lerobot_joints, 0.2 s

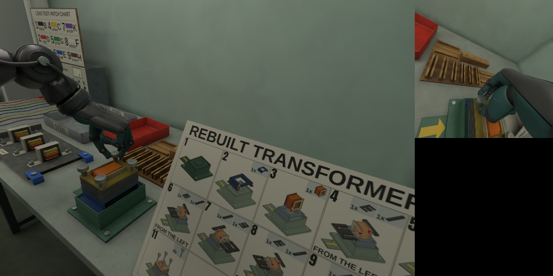R joints 4 87 109 -20 -56 36, 738 -84 133, 0 0 -100, 84 -54 0, 12, tips 11 34 121, 24 62 122, 6 62 123, -8 29 71, -16 30 61. Torso joints 709. Base. Camera 463 -506 402, 79 45 -42, 53 -84 8
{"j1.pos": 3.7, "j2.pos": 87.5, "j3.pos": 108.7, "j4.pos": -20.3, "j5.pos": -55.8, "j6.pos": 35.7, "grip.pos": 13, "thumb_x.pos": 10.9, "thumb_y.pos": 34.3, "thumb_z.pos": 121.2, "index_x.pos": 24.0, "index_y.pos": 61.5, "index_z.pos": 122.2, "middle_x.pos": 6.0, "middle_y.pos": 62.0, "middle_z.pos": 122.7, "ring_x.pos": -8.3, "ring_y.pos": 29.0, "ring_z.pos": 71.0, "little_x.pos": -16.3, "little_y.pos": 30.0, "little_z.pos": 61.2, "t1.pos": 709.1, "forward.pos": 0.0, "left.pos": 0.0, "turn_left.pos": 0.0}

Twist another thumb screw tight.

{"j1.pos": 1.0, "j2.pos": 87.5, "j3.pos": 128.2, "j4.pos": -29.4, "j5.pos": -64.2, "j6.pos": 55.1, "grip.pos": 0, "thumb_x.pos": 19.3, "thumb_y.pos": 59.9, "thumb_z.pos": 109.4, "index_x.pos": 21.9, "index_y.pos": 51.6, "index_z.pos": 119.3, "middle_x.pos": 5.2, "middle_y.pos": 47.9, "middle_z.pos": 116.6, "ring_x.pos": -8.3, "ring_y.pos": 28.0, "ring_z.pos": 67.0, "little_x.pos": -15.6, "little_y.pos": 30.2, "little_z.pos": 59.7, "t1.pos": 709.0, "forward.pos": 0.1, "left.pos": 0.0, "turn_left.pos": 0.0}
